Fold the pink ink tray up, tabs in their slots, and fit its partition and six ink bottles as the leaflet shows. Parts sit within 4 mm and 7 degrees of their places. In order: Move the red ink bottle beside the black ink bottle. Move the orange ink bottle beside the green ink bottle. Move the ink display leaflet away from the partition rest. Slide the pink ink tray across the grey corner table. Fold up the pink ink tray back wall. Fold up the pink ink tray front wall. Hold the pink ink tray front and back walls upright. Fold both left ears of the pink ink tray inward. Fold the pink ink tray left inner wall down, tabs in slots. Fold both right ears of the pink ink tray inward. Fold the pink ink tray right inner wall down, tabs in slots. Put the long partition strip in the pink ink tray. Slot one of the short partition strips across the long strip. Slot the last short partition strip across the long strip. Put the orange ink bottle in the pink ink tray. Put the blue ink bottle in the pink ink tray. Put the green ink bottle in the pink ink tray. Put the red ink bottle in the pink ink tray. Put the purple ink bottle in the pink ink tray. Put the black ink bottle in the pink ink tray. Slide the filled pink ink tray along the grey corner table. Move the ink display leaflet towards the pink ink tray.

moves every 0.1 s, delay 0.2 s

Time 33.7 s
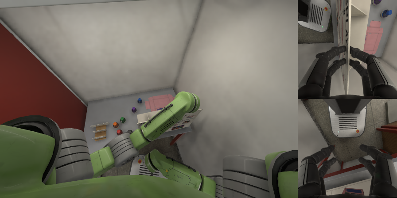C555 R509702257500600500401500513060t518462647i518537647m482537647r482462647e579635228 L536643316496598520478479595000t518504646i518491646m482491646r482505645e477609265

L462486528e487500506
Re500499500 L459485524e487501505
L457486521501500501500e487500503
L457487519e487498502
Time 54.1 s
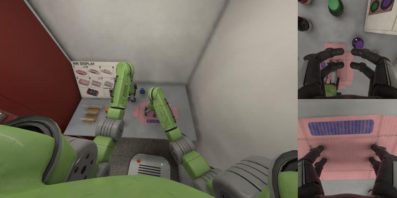C555 R512677338500600501400500504112t519437647i518565646m482566646r482435647e541629267 L471651357500600500503500600014t518515631i518485631m482485631r482514631e460611284

R501472498501500501500t499495499m500501499r500498499 L558531516495499500500
R503484488509499500500t499494499m500503499r500497499e507498477 L561531507495499500500
R505497480518499499500 L559532500496499499500
R507505488520499499500m500502500 L549528495498500499500
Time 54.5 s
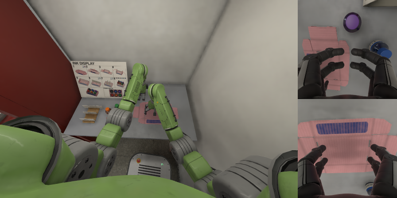C555 R512668336500600503400500504110t519439647i518565646m482562647r482437647e541626266 L491664365499600491503509600014t518515631i518485631m482485631r482514631e468611295

R508507502518500500500t500499500 L536521494499500499500
R505506508511500500500 L520512497499500499500
hold
hold
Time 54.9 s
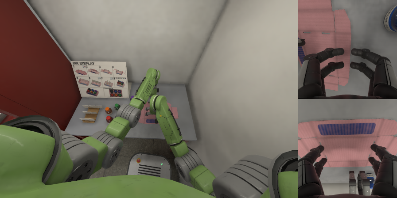C555 R515669335500596528400500503113t518435647i518565646m482565647r482435647e546632253 L509674365499599486503514599014t518515631i518485631m482485631r482514631e477613303

hold
L500499498
hold
R500499499
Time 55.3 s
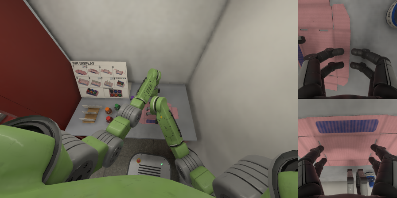C555 R515670335501596529400500503113t518435647i518565646m482565647r482435647e547633250 L510674364500599486503514599014t518515631i518485631m482485631r482514631e478613302

R500498499
hold
R499498499
hold
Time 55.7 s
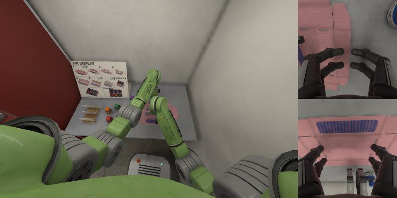C555 R515669335501596529400500503113t518435647i518565646m482565647r482435647e547633251 L510674364500599486503514599014t518515631i518485631m482485631r482514631e478613302

R500499499
R500503499 L500502499
R500511499 L500508498
R500517500 L500513498
